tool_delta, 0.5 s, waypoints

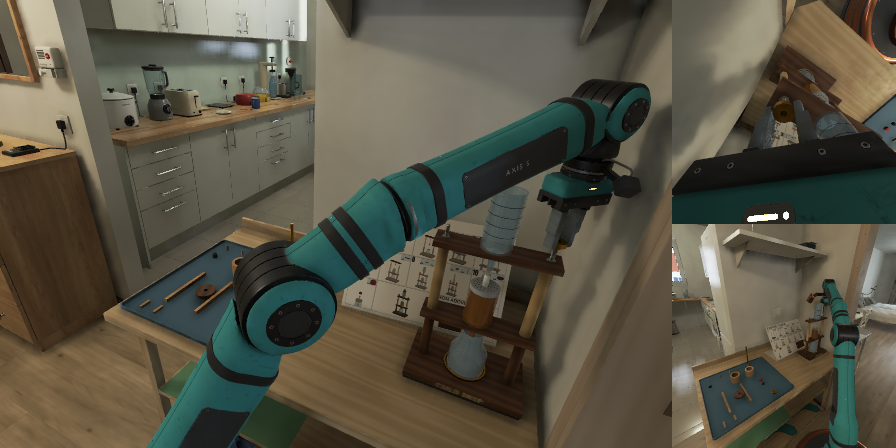R 409 293 562, 0 100 0, -95 0 -33, 27. Base. Camera 676, 2 44 90, 100 -4 0

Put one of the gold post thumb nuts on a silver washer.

R500500514500500500491 B500500500
